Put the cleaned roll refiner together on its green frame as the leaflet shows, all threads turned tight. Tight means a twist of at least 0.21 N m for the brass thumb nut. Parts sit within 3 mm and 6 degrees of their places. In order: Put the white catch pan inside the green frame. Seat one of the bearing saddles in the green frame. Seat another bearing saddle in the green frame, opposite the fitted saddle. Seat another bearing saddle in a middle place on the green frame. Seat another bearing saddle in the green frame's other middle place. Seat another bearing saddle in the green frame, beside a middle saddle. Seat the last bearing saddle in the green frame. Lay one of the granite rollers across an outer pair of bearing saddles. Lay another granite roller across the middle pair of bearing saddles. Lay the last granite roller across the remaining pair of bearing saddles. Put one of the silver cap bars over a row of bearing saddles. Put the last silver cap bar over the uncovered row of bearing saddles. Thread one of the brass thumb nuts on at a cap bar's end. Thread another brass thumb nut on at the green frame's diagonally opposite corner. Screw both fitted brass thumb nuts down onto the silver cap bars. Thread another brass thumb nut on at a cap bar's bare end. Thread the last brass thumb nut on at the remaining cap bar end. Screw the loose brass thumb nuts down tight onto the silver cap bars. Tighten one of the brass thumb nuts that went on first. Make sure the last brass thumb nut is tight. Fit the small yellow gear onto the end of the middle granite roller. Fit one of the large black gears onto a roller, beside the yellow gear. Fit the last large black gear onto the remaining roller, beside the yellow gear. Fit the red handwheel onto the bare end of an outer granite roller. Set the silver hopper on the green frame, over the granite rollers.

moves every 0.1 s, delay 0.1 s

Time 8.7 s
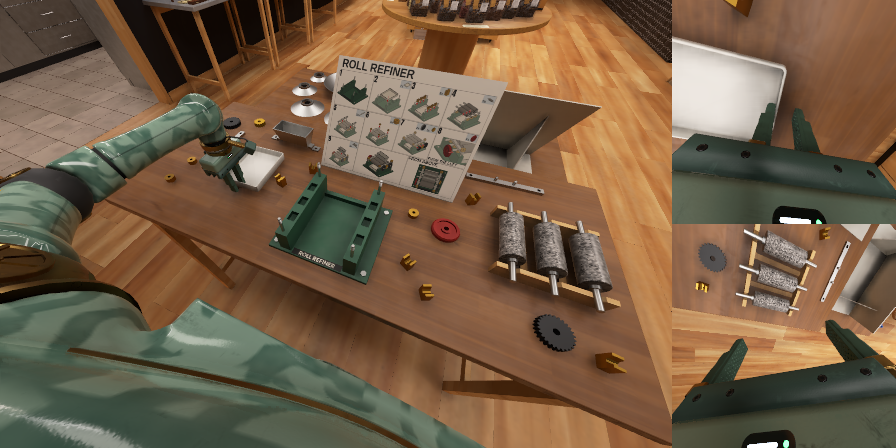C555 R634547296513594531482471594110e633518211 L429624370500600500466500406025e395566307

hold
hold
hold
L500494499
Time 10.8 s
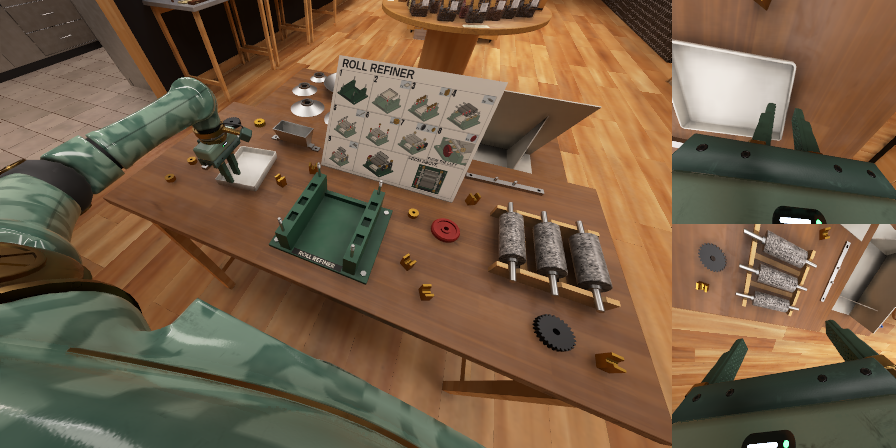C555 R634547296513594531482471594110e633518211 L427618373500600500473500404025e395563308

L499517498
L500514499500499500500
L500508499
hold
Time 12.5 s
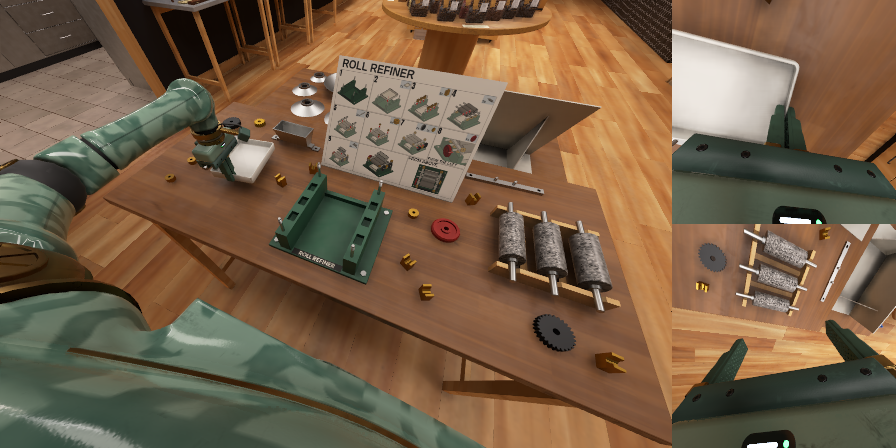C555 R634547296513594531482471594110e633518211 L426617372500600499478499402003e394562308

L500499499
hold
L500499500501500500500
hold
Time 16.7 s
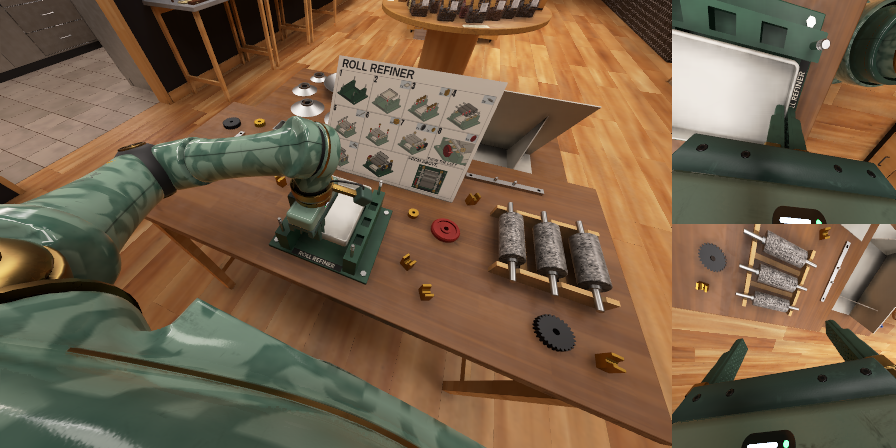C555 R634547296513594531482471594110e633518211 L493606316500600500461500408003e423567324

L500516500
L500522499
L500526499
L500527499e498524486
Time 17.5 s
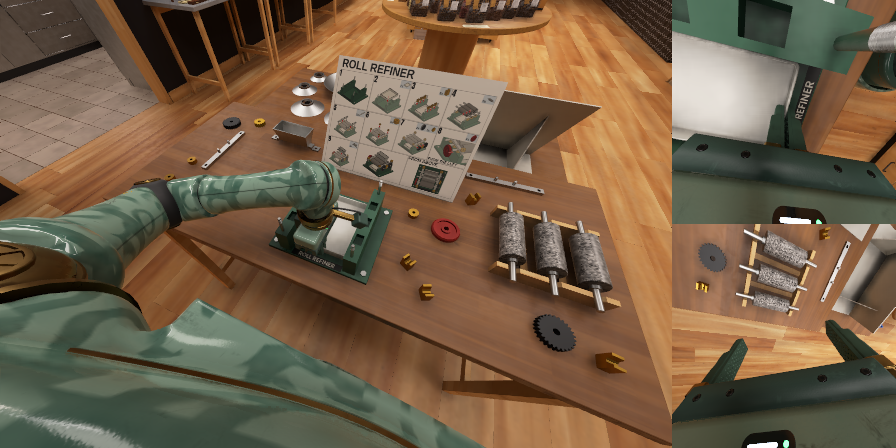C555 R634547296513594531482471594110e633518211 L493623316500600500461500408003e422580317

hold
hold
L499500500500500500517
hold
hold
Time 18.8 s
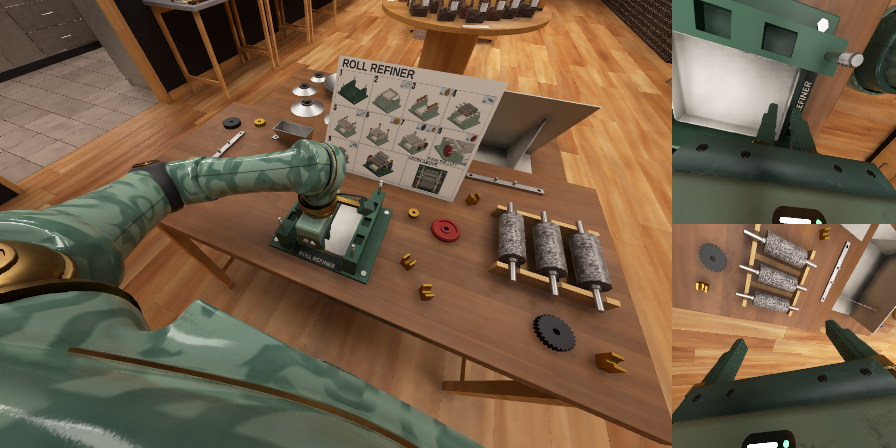C555 R634547296513594531482471594110e633518211 L496613318500600500467500406020e425574321

L541477515500478500500e542480517
L545483513500475500500e545484512
L548491508500473499500e547488507
L548497497500473499500e546491502
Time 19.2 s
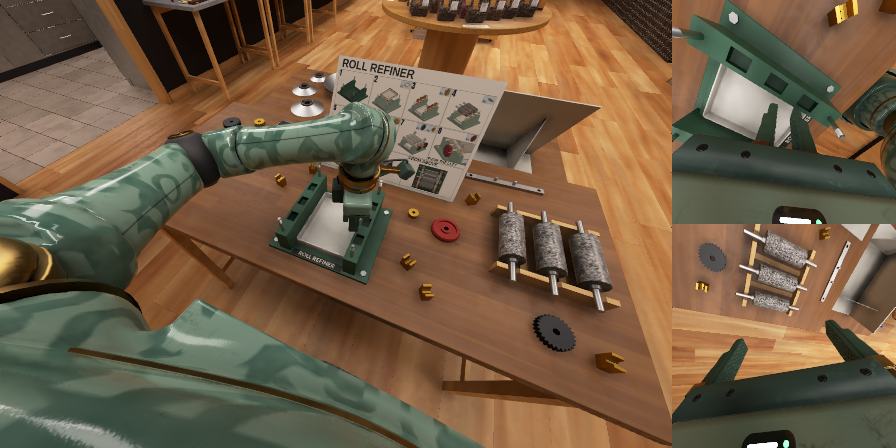C555 R634547296513594531482471594110e633518211 L515605324499600500501500400020e442565329

L545500483500473499500e545492499
L542502473501474499500e543494495
L539506470500477499500e541498492
L533509474500482499500e535502490
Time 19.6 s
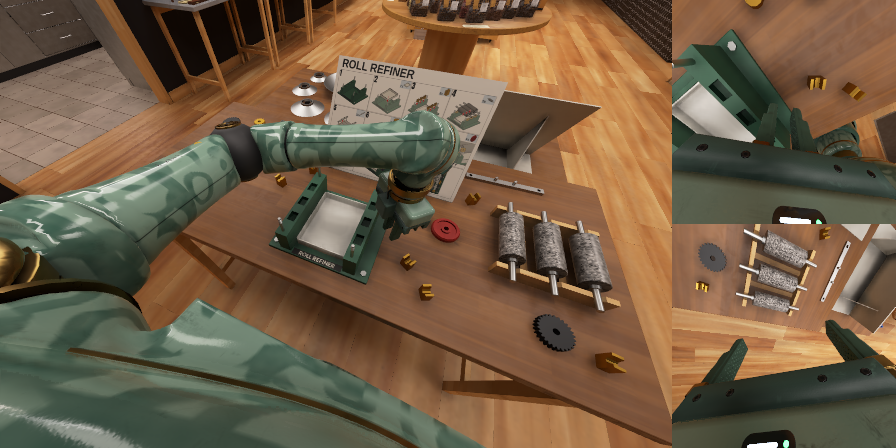C555 R634547296513594531482471594110e633518211 L534605316499600500540500408020e462561328

L524511480500488499500
L514508487500493499500
L507505493500497499500
L503502497500499499500
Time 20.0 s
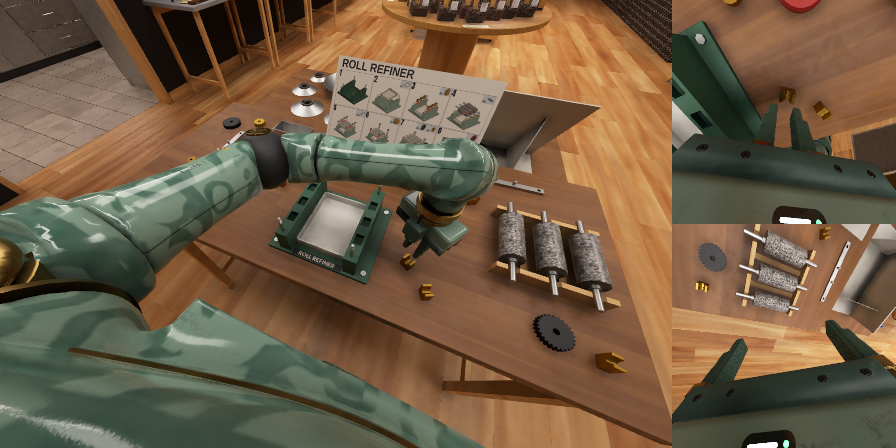C555 R634547296513594531482471594110e633518211 L544609309499600500555501416020e474561325

hold
L500500499
L500500499500500500500
hold
hold
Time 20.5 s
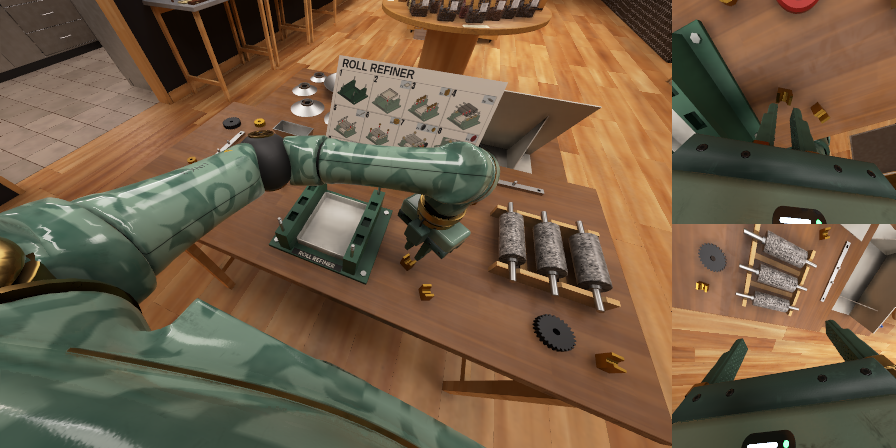C555 R634547296513594531482471594110e633518211 L544609308500600500555500417020e475562324

L500508501499499500525
L501517501499498500500
L501523500
L501524500
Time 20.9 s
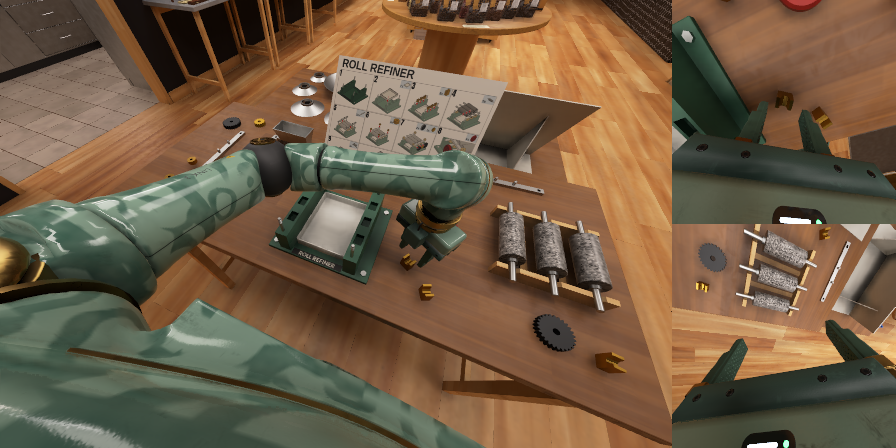C555 R634547296513594531482471594110e633518211 L545614308500600499557499418045e474565323

L500521500
L500515499
L500508499
hold
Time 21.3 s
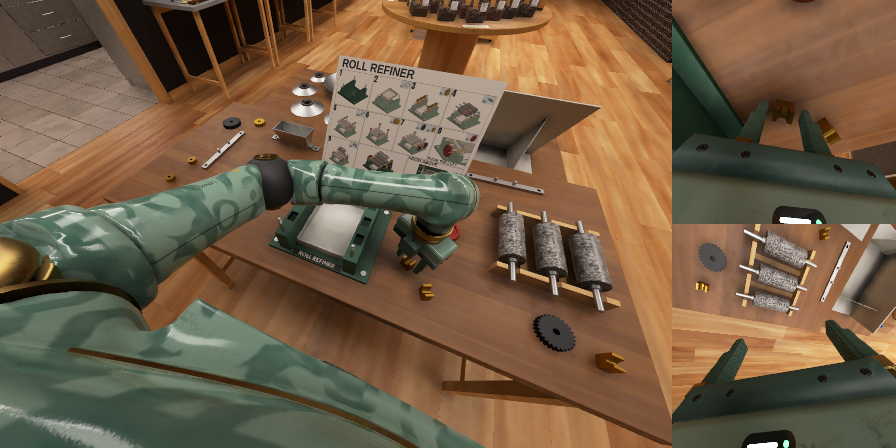C555 R634547296513594531482471594110e633518211 L545623308500600499557500418045e474570321

hold
hold
L500499500500500500460
L500499500500500500460
L500500500500500500467
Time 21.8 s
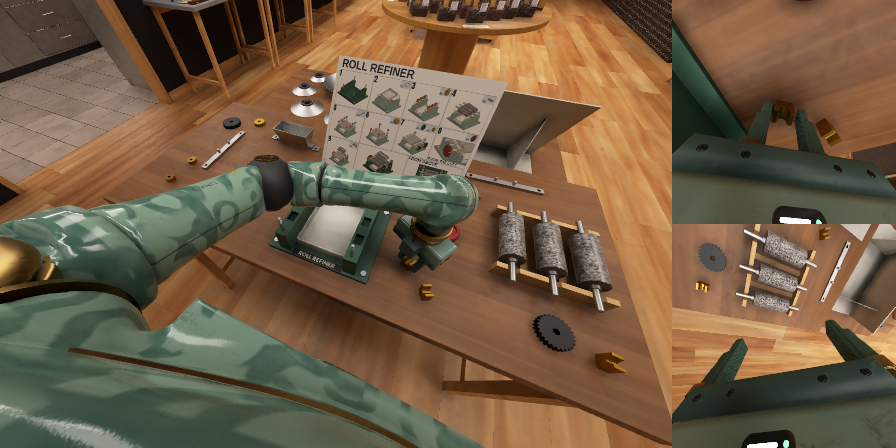C555 R634547296513594531482471594110e633518211 L545623308500600499557500418025e474571321

hold
L499496500e500501500
L499490500
L499483500
L500477499
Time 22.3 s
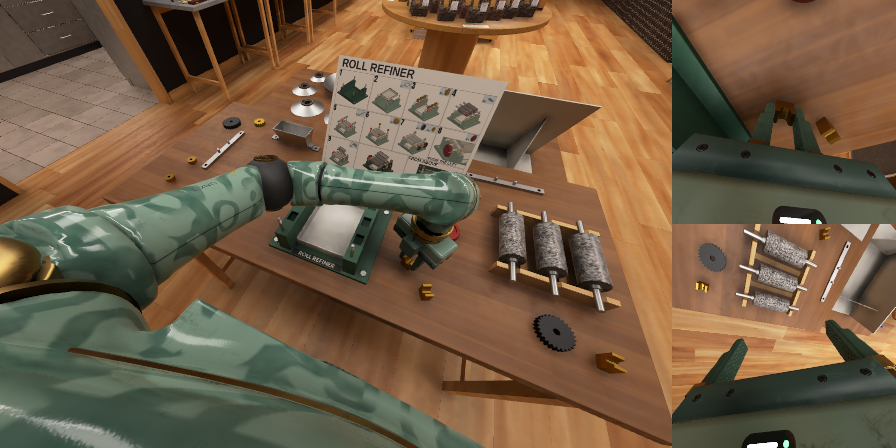C555 R634547296513594531482471594110e633518211 L545621308500600499557500418026e474570321

L500481499
L499491500
hold
hold
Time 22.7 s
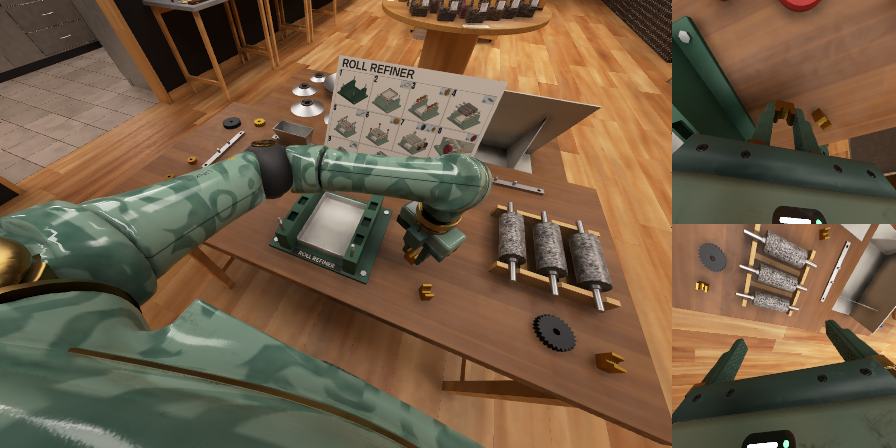C555 R634547296513594531482471594110e633518211 L545614308500600499557500418026e475565323

hold
L496488505500507500500
L492477512500515500500
L487471520500523500500e488488508
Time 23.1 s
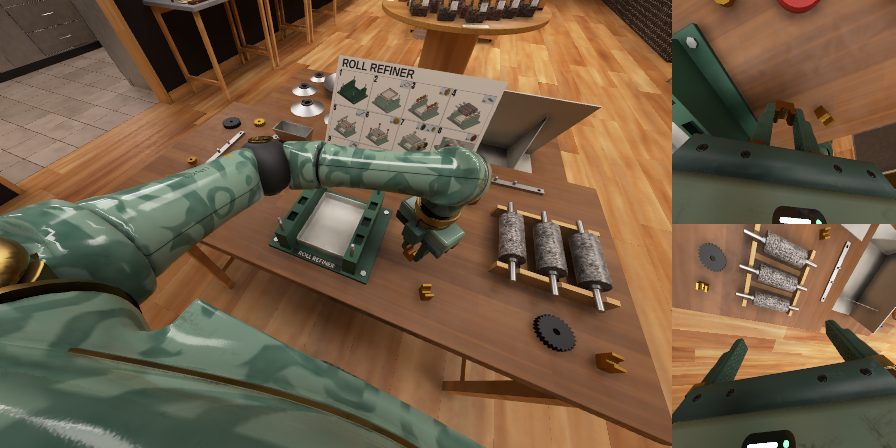C555 R634547296513594531482471594110e633518211 L544611310500600499550499414026e474564324

L482471526501531500500e484490508
L478477534501538500500e479496508
L474486540501540501500e477503506
L474494541500536501500e478508503
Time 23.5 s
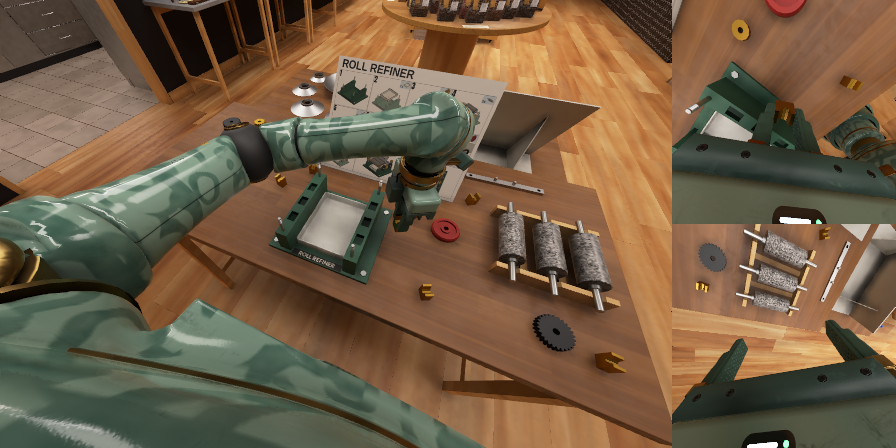C555 R634547296513594531482471594110e633518211 L534600326500600500495500400026e464561328

L477497536500530500500e481509500
L483501527501521500500
L488503518501513500500
L494504509
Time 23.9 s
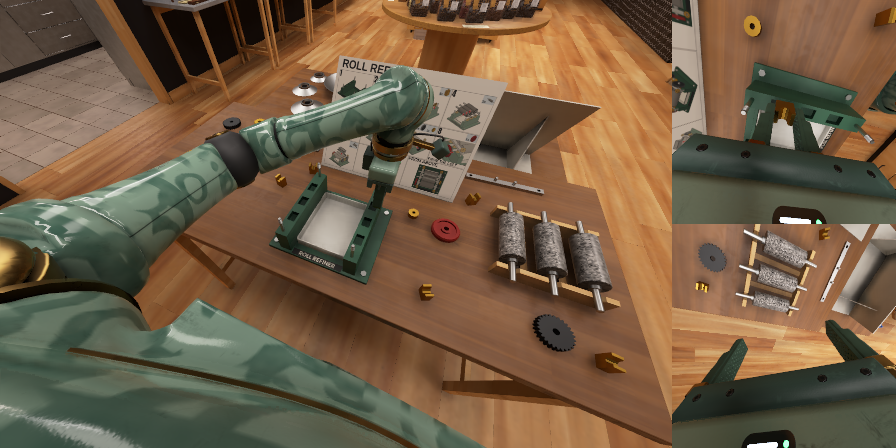C555 R634547296513594531482471594110e633518211 L526600337500600499464499407026e458564328

L498504503
L500502500
hold
hold
hold
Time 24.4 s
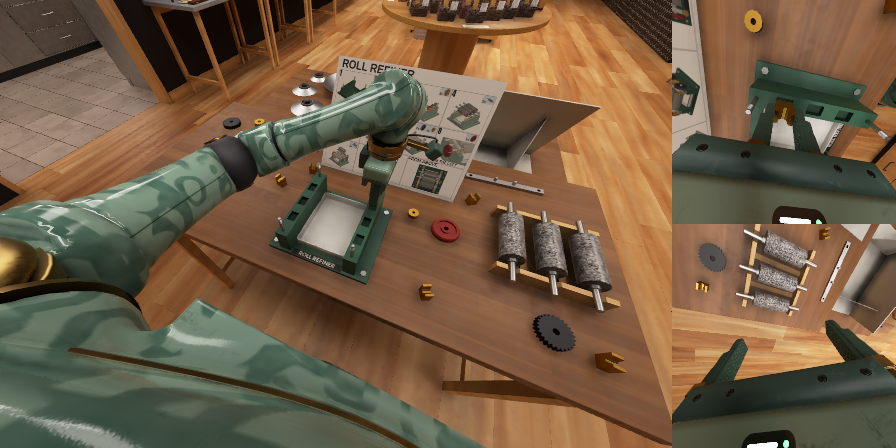C555 R634547296513594531482471594110e633518211 L525601339500600499461499408026e457566327

hold
L499504499
L499508499500500501500
L499507500
L500504500
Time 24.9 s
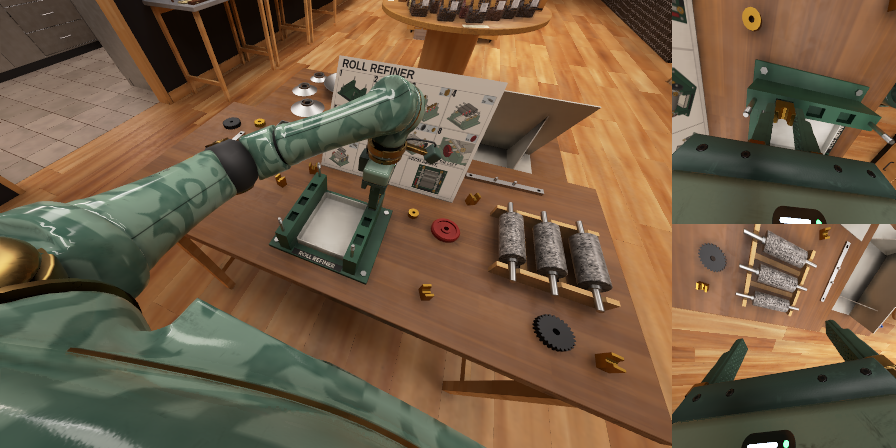C555 R634547296513594531482471594110e633518211 L525604339499600499461499408026e457567327

L500503499
L500503499
hold
hold
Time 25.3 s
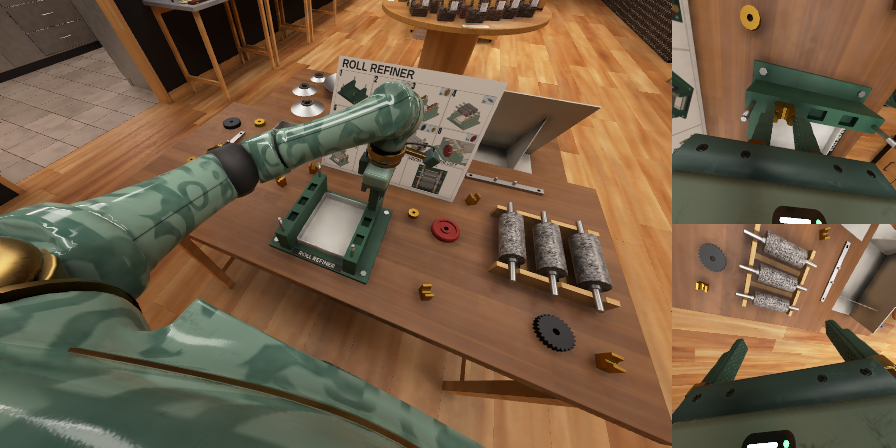C555 R634547296513594531482471594110e633518211 L525606339499600499461499408026e457569326

hold
L499504499
L499508499
hold
L500501499499500500500
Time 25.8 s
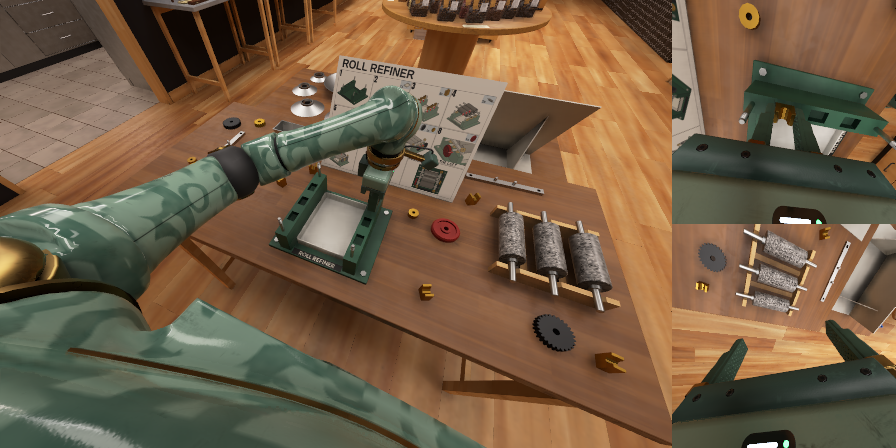C555 R634547296513594531482471594110e633518211 L525608339499600500461499408026e457570326

hold
hold
L500501499500500500510
L500501499500500500508
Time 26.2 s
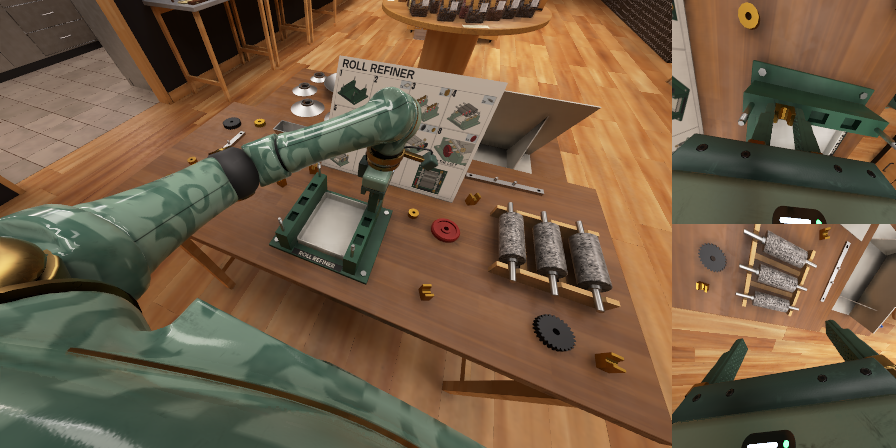C555 R634547296513594531482471594110e633518211 L525608339499600499462499408026e457570326

hold
hold
L499498500
L499494500
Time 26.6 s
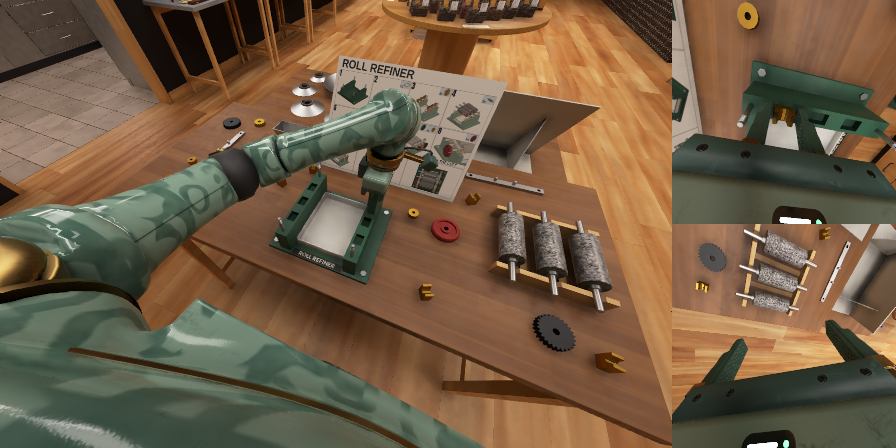C555 R634547296513594531482471594110e633518211 L525608339499600499462498408034e457570326

L500489499
L502486496
L504485491500498500500
L510486480500496500500e509489503
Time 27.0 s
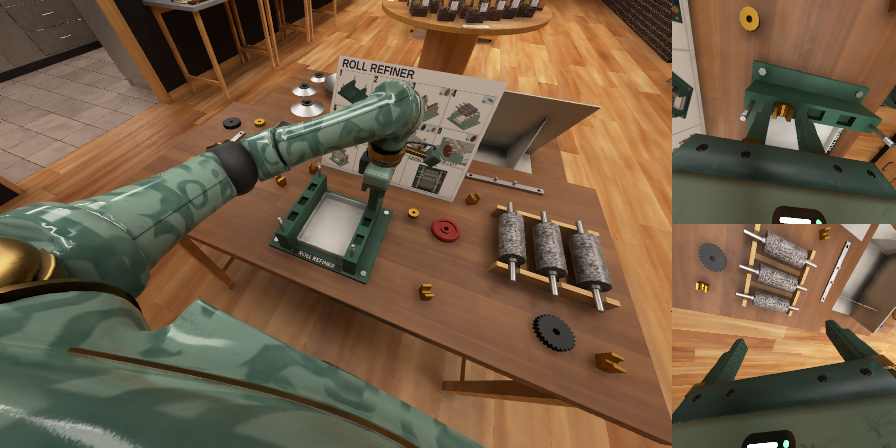C555 R634547296513594531482471594110e633518211 L526604338499600499462499408034e457567327

L516488468500494500500e514490501
L520490461500492500500e519489500
L521492458500491500500e522489499
L522496456500490500500
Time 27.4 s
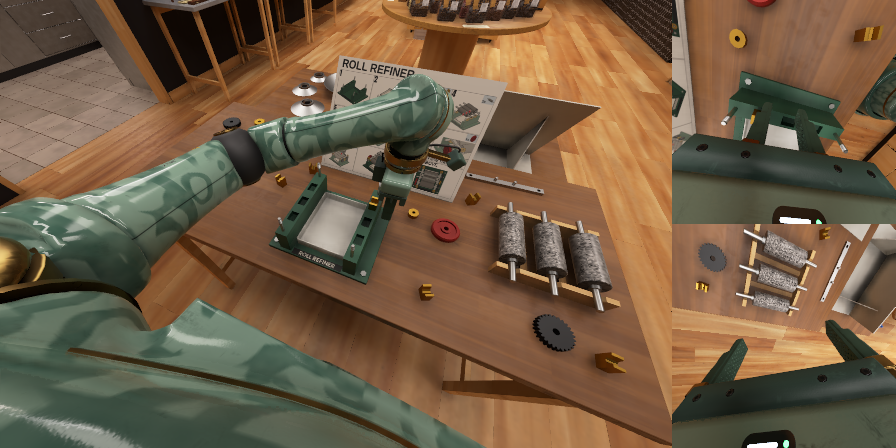C555 R634547296513594531482471594110e633518211 L533598324499600499472499404034e466561328

L522499456500489499500
L522503456500489499500
L522509457500489500500e529502488
L520516462500490500500e526510485
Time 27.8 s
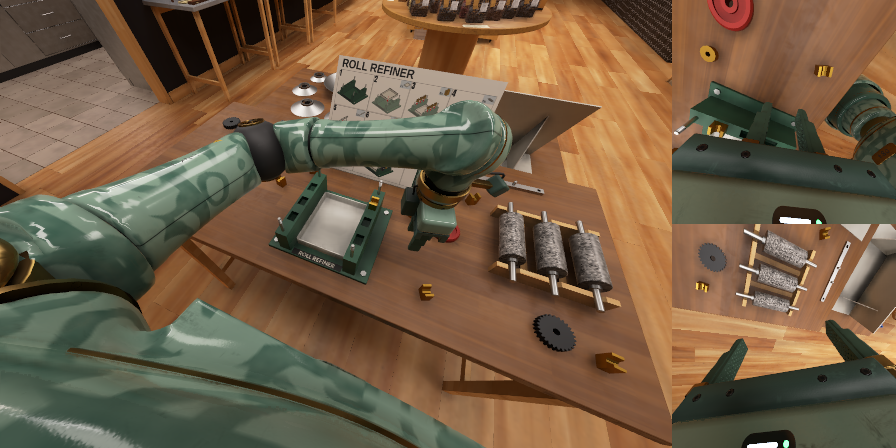C555 R634547296513594531482471594110e633518211 L543599304500600500488500401034e478559324

L517521467500492499500
L512520476499494499500
L507517485499497499500
L504510492500498499500
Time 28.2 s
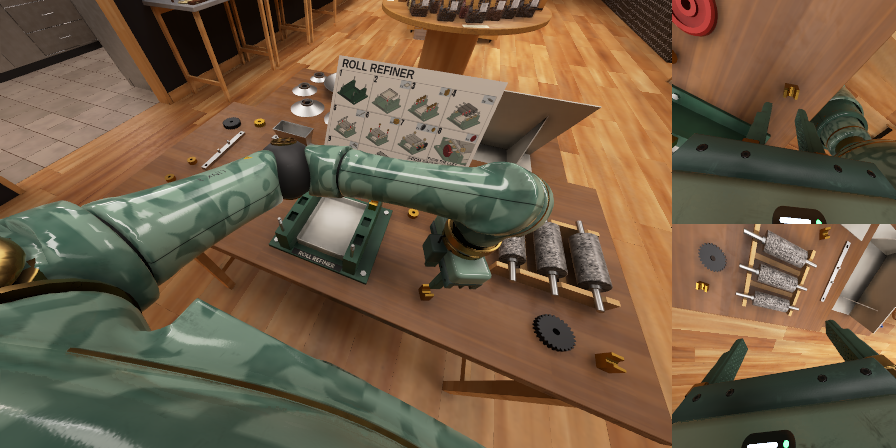C555 R634547296513594531482471594110e633518211 L550606293499600500499500400034e484563319

L502505496
L500502498500500500500
hold
hold
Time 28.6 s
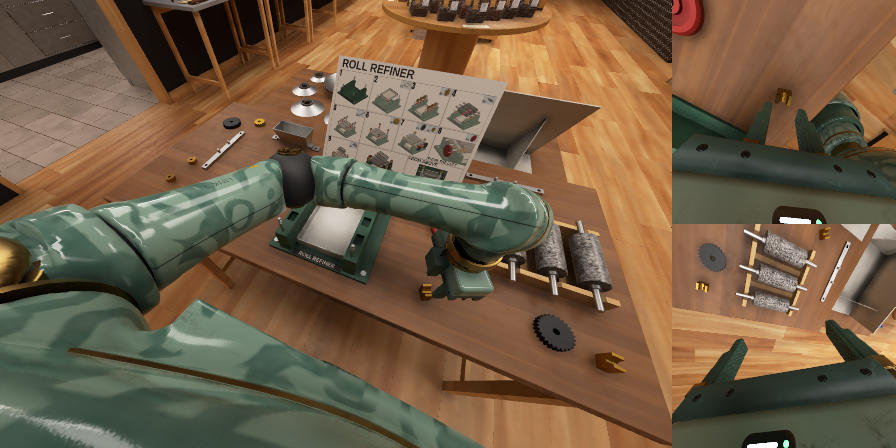C555 R634547296513594531482471594110e633518211 L551610290500600500500500400034e485565318

hold
hold
L501508501499499500510
L502517501499498500500
L501522501
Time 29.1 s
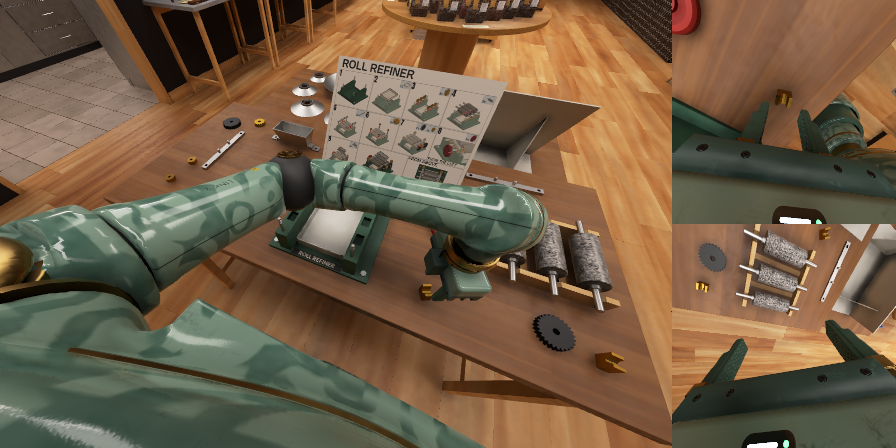C555 R634547296513594531482471594110e633518211 L551612291500600499501499400044e485566317

L500523500e497520491
L500520500
L500515500
L500508500
